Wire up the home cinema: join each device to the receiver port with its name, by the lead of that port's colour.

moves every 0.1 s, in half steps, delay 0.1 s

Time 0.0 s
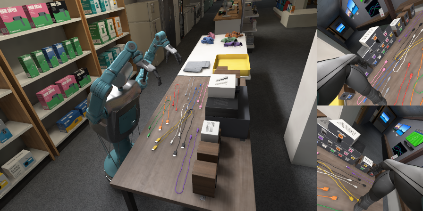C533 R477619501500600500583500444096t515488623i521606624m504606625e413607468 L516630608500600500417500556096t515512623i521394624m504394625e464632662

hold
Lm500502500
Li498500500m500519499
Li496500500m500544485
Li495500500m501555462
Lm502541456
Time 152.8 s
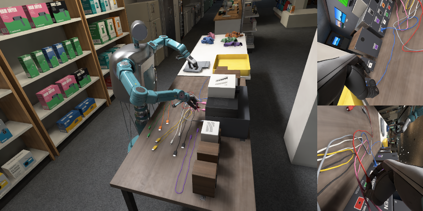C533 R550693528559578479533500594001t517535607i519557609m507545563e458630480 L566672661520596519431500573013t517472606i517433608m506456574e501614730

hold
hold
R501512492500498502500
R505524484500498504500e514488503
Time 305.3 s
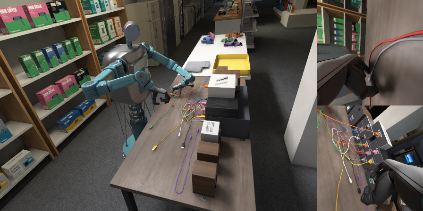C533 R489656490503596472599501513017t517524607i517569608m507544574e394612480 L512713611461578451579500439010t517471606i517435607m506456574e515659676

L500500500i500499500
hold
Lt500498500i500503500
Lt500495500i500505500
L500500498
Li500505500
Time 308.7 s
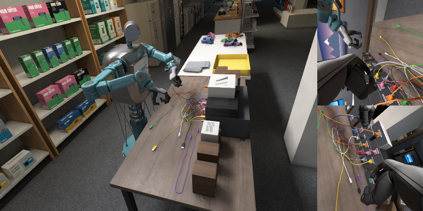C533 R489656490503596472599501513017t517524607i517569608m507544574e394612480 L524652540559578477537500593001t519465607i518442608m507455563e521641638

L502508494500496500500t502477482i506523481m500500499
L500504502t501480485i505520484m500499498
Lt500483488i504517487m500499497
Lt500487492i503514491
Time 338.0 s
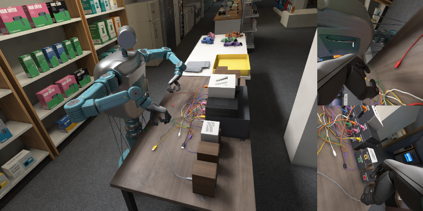C533 R487656439503596472599501513017t517524607i517569608m507544574e392613429 L513684574515578439597500524013t517473606i517433608m506456574e503628670

L474582506500516500500
L482558505500510500500
L490530503e503506492
L498510500
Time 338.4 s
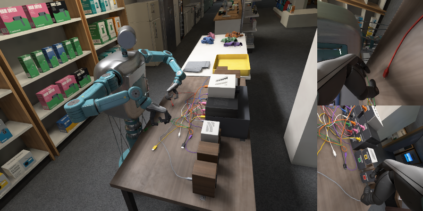C533 R487656439503596472599501513017t517524607i517569608m507544574e392613429 L507700576508578437599500513013t517473606i517433608m506456574e504636667

hold
L500500500
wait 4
L502500500
hold
hold
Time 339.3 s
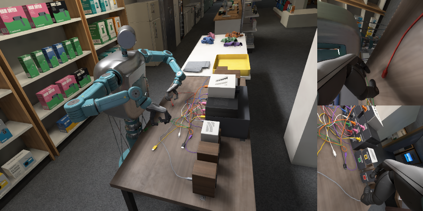C533 R487656439503596472599501513017t517524607i517569608m507544574e392613429 L508700576508578438599500514013t517473606i517433608m506456574e504636667

hold
L500518502500502500500t500502500i500499500
L498536502500504500500
L498546502500504500500i500499500
L498546502500504498500
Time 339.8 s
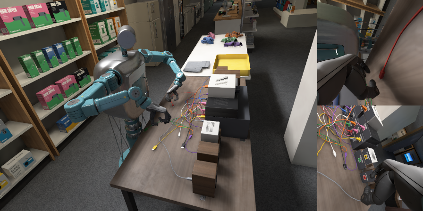C533 R487656439503596472599501513017t517524607i517569608m507544574e392613429 L507704576507578437599500512014t517474606i517433608m506456574e504638666

L498540502
L498528500
L500516500
hold
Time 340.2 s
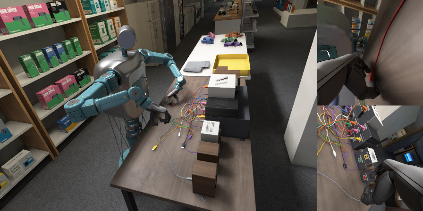C533 R487656439503596472599501513017t517524607i517569608m507544574e392613429 L507712576507578437599499510015t517474606i517432608m506456574e504642664

hold
L502500500t500497500i500503500
L502500498t500495500i500505500
hold
Li500505500
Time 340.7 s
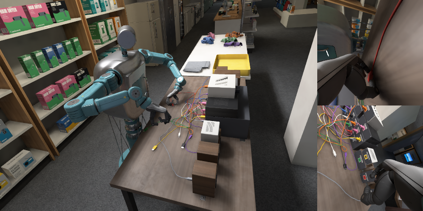C533 R487656439503596472599501513017t517524607i517569608m507544574e392613429 L507713576507578437599500510012t517472606i517434608m506456574e504642663

Lt500498500i500505500
L500500500t500498500i501505500
Lt500498500i501505500
L500496500t500497500i501505500
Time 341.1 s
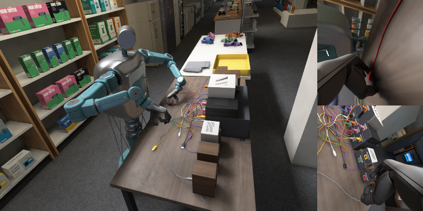C533 R487656439503596472599501513017t517524607i517569608m507544574e392613429 L507713576507578437599499510006t517469606i518440608m506456574e504642663

L500474500t500497500i500505500
L502446498500498502500t501497498i501504497
L501420490500490502500t502486492i503514491m500500497
L502404480500482500500t503476484i505521483e500456522
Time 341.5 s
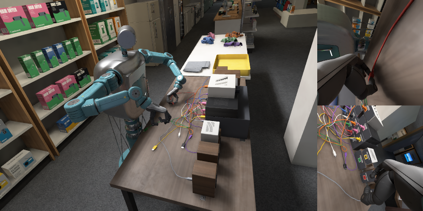C533 R487656439503596472599501513017t517524607i517569608m507544574e392613429 L507707576507578438599500511002t517467607i519443608m506456574e504640665

L504398472500476500500t504473481i506523480m500500497e501456518
L505398463500472500500i507525480m500500497e505462510
L508404451498470500500t503472480m500500497
L509412441498468500500t503472479i506526479m500500497
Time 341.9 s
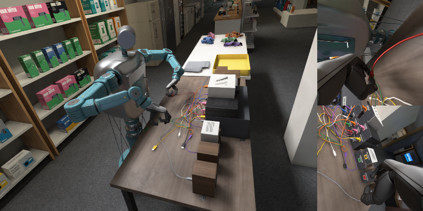C533 R487656439503596472599501513017t517524607i517569608m507544574e392613429 L509686570518578440596499528001t518466607i519443608m506456570e505631668

L512424427500464502500m500500497
L513434417500462502500
L515446409500462500500i506526478m500500497
L514454405498462500500
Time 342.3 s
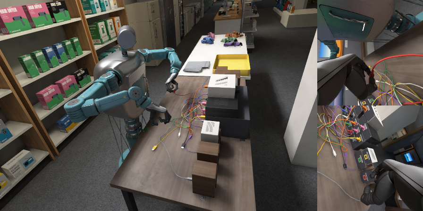C533 R487656439503596472599501513017t517524607i517569608m507544574e392613429 L512669555533578446586499551001t518466607i519443609m506456567e512628661

L516462400498460502500m500500497
L518466398498460502500
L518466396500462500500
L518470396500462500500m500499499
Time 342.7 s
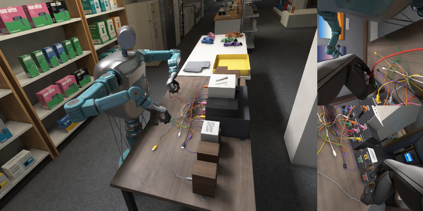C533 R487656439503596472599501513017t517524607i517569608m507544574e392613429 L516660534546578457568500573001t518465607i519443609m506456564e523628641

L518476396500464500500e518496376
L518486396500468500500e508496379
L520502398500472500500e497504386
L518518404500474500500e488512399
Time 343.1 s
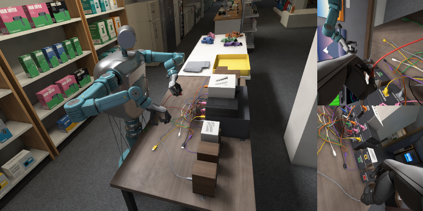C533 R487656439503596472599501513017t517524607i517569608m507544574e392613429 L520654512555578470548500588001t518465607i519443609m506455563e528627614

L514528425500482500500
L510532449500488500500
L506524475
hold
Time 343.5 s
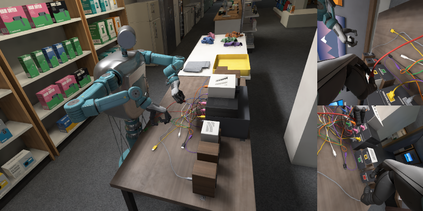C533 R487656439503596472599501513017t517524607i517569608m507544574e392613429 L524659496559578478535500594001t518465607i519443609m506455563e525629597

L502504500
hold
hold
B500494500
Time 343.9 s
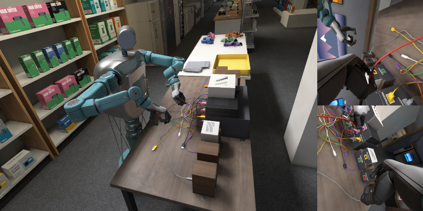C533 R487656439503596472599501513017t517524607i517569608m507544574e392613429 L524660495559578478535500594001t518465607i519443609m506455563e525630596

B500484500
B500472500
B500461500
B500452500
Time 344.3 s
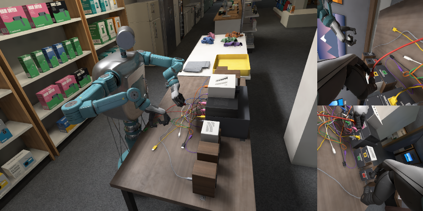C533 R485655434503596472599501513017t517524607i517569608m507544574e390613423 L522660490559578478535500594001t518465607i519443609m506455563e523630590

B500445500
B500440500
B500437500
B500436500
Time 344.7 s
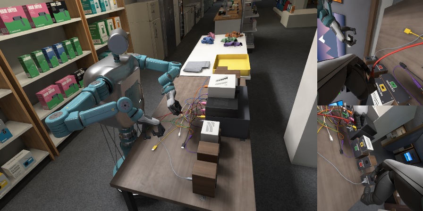C533 R477656411503596472599501513017t517524607i517569608m507544574e382613401 L514660467559578478535500594001t518465607i519443609m506455563e515630568

B500437500
B500440500
B500446500
B501454500
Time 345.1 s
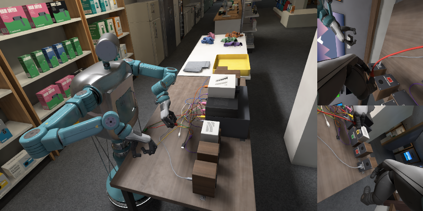C533 R467656385503596472599501513017t517524607i517569608m507544574e373613374 L505660440559578478535500594001t518465607i519443609m506455563e505630541

B501463500
B500473500
B500484500
hold
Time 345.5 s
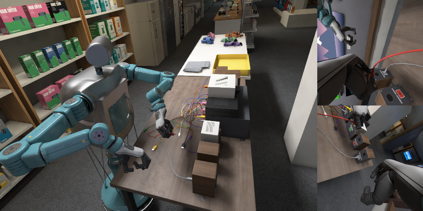C533 R462656368503596473599501513017t517524607i517569608m507544574e367613358 L499660424559578478535500594001t518465607i519443609m506455563e500630525

hold
hold
hold
L498500498
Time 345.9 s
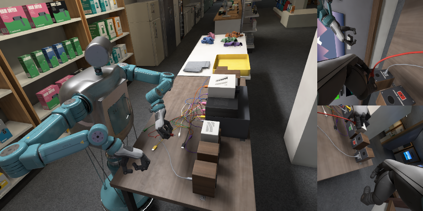C533 R461656368503596472599501513017t517524607i517569608m507544574e367613357 L499660423559578478535500594001t518465607i519443609m506455563e499630524

hold
hold
hold
hold
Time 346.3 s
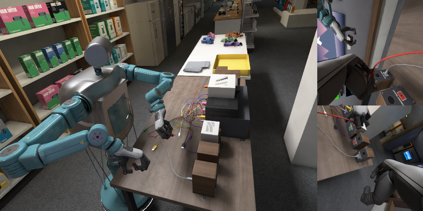C533 R461656367503596472599501513017t517524607i517569608m507544574e367613357 L499660423559578478535500594001t518465607i519443609m506455563e499630524

hold
L508524497
L517550493
L525576490
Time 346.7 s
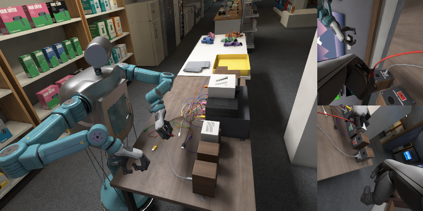C533 R461656367503596472599501513017t517524607i517569608m507544574e367613357 L499662423559578478535500594001t518465607i519443609m506455563e499631524

L529590486
L531598485
L529594488
L523576490
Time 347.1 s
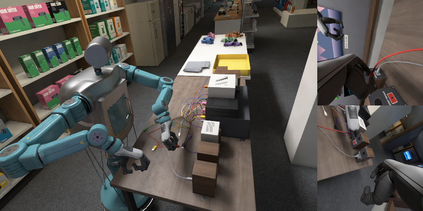C533 R461656367503596472599501513017t517524607i517569608m507544574e367613357 L505680420559578478535500594001t518465607i519443609m506455563e496640523

L517554493
L510528495
hold
L500500500
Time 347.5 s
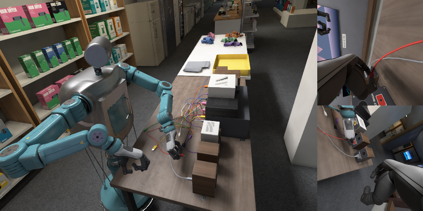C533 R461656367503596472599501513017t517524607i517569608m507544574e367613357 L509693418559578478535500594001t518465607i519443609m506455563e493646522

hold
hold
L514506505
L531514508
L541518511500502502500
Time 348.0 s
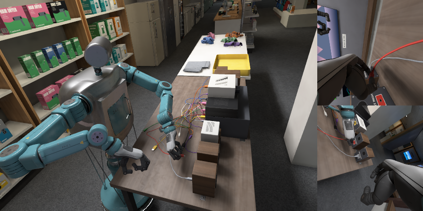C533 R461656367503596472599501513017t517524607i517569608m507544574e367613357 L510693419559578478535500594001t518465607i519443609m506455563e493646522

L543520511500504502500
L541524511500504502500
L537528509
L528526504
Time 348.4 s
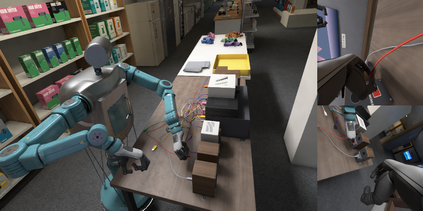C533 R461656367503596472599501513017t517524607i517569608m507544574e367613357 L519698421557579477537500593001t518465607i519443609m506455563e494644523

L518524499
L514516495
L513508493500502502500
L514502495
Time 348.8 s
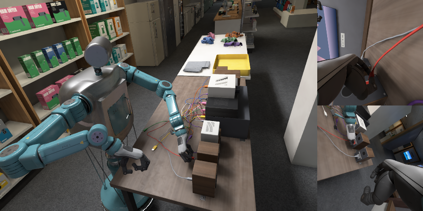C533 R461656367503596472599501513017t517524607i517569608m507544574e367613357 L524703421557579477537500593001t518465607i519443609m506455563e494645522

L512500497500500500500e503486490
L510500497e501490492
L510498495
hold
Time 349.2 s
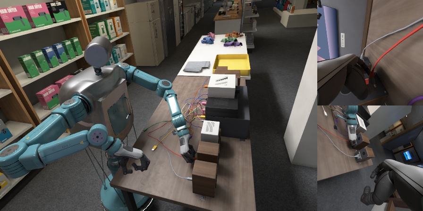C533 R461656367503596472599501513017t517524607i517569608m507544574e367613357 L526703420557579477538500593001t518465607i519443609m506455563e494642519

hold
hold
hold
L508500499
hold
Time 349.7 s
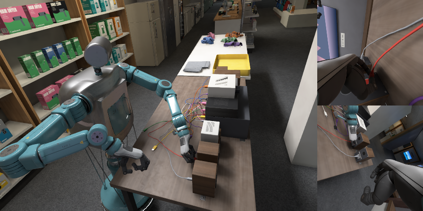C533 R461656367503596472599501513017t517524607i517569608m507544574e367613357 L526703420556579477538501593001t518465607i519443609m506455563e494642519

L512500497
L514500497
L516502495
L514502495
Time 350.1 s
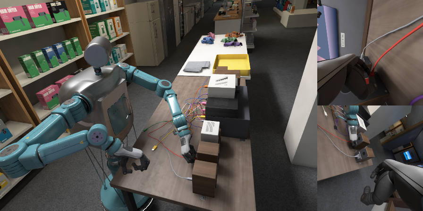C533 R461656367503596472599501513017t517524607i517569608m507544574e367613357 L527703420556579477538501593001t520465607i519443609m506455563e494642518

L514500497
L514498497
L514498495
L514498495
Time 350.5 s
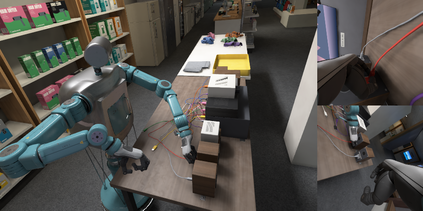C533 R461656367503596472599501513017t517524607i517569608m507544574e367613357 L529704419556579477538500593001t521465607i519444609m506455563e493642517

L510498497
hold
hold
R511514513496494500500t499494500i499506500 L508496499t499473478i506526477
R524528526490486499500t498489502i498511502 L508494499
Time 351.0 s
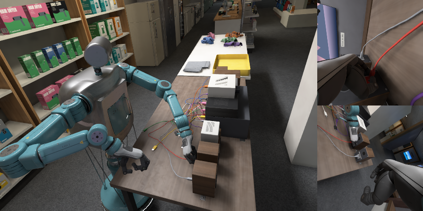C533 R461655367503596472599501513017t517524607i517569608m507544574e367613357 L529704419556579477538500593001t521465607i519444608m506455563e493642516

R535542539484476497500
R540548547477468494500i499505501
R542552553473460490500
R543554555471454486500
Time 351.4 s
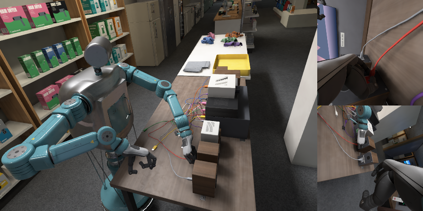C533 R468663375510592462596501529033t515514609i515580610m507544574e374614355 L529704419556579477538500593001t521465607i519444608m506455563e493642516

R542552553471452484500
R540550551470452482500
R540550547472454480500
R540548547476454476500
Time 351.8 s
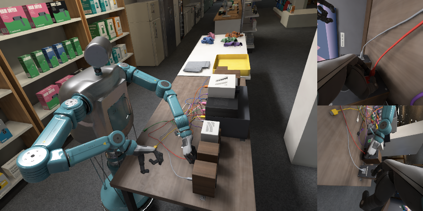C533 R477674386535580451580501560033t515514609i515580610m507544574e384618354 L529704419556579477538500593001t521465607i519444609m506455563e493642516

R540548547478454474500
R540550551480452474500
R545550557482452471500
R551546560486454471500e541554515
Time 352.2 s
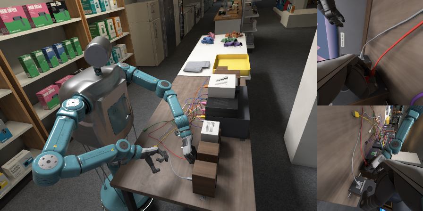C533 R487684397565563457555500583033t515514609i515580610m507544574e391626355 L529704419556579477538500593001t521465607i519444609m506455563e493642516

R551538560488462475500
R549526558492472481500
R540516549497484488500
R531510536 Lt498473478
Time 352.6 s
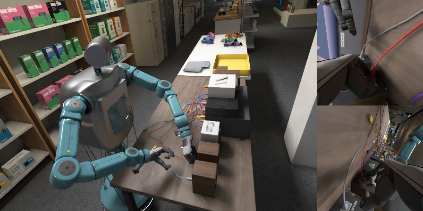C533 R498691410585546473530500595033t515514609i515580610m507544574e400638359 L529704419556579477538500593001t521465607i519444609m506455563e493642516

R518504521
hold
hold
hold
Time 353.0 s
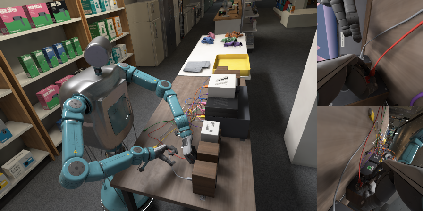C533 R502693416586544475527500596033t515514609i515580610m507544574e405641361 L529704419556579477538500593001t521465607i519444609m506455563e493642516

hold
hold
R504502498
hold
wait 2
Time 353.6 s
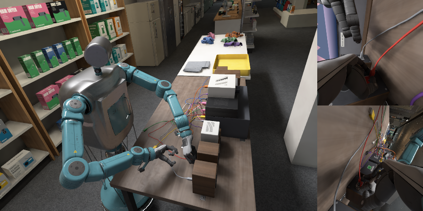C533 R503693415586544475528500596033t515514609i515580610m507544574e405641361 L529704419556579477538500593001t521465607i519444609m506455563e493642516

R515506517t501505498i501495498
R531512534
R541520541t501505498
R543524537t501503499i501496499 Lt497473479i506527476
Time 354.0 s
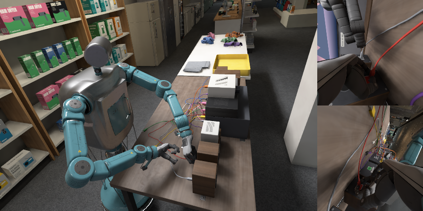C533 R507694420586544475527500596027t516518607i516575608m507544574e409643363 L529704419556579477538500593001t521465607i519444609m506455563e493642516

R544528522t501504500i501495500
R543530507i501495500
R538528495t500503500i500495500 L508494497
R531524491i500495500
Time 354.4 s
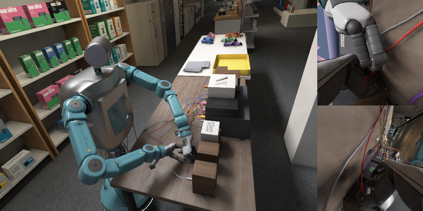C533 R516700424586544475528500596020t517522607i517570608m507544574e417648370 L529704419556579477538500593001t520465607i519444609m506455563e493642516

R523518490t500502500i500495500
R517512493t501503500i501495500
Rt501504500i501495500
Rt501504500i501495500
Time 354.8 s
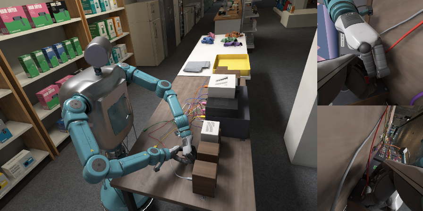C533 R521704422586544475528500596014t517525607i518564608m507544574e420651373 L529704419556579477537500593001t520465607i519444609m506455563e493642516

Rt500504500i500495500
Rt500504500i500495500
R504500500t500504500i500495500
R506500498t500504500i500495500 L510494497
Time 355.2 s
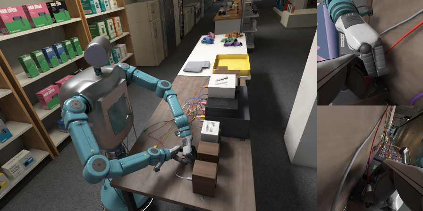C533 R521704422586544475528500596006t517530607i518558608m507544574e420651373 L529704419556579477538500593001t520465607i519444609m506455563e493642516

R506500498t500504500i500495500
R506498498t500504500i500495500 L512494495
R508498497t500504500i500497500
R508500497t500504499 L514492495t501473479i506526478
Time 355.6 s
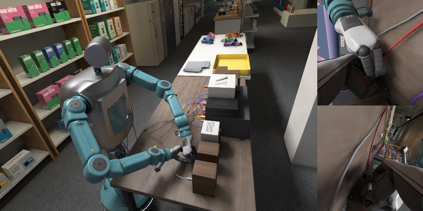C533 R522703422586544475527500596000t517535607i519552608m507544574e421651373 L529704419556579477537500593001t520465607i519444609m506455563e493642516

R508500497t500504499
R506500498t501504497i501495497 L516492495
R508500497t502515491i503485489m500500498
R508500497t504524482i506477480m500500497 L514494497
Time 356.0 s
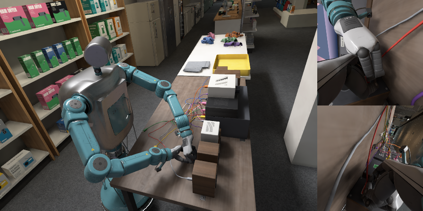C533 R523703422586544475527500596000t517536607i519552608m507544574e421651373 L530704419556579477538500593001t522465607i519444608m506455563e493642516

Rt505527479i507475477m500500497
Rm500500497
Rt505528478i507475476m500500497
Rm500500497
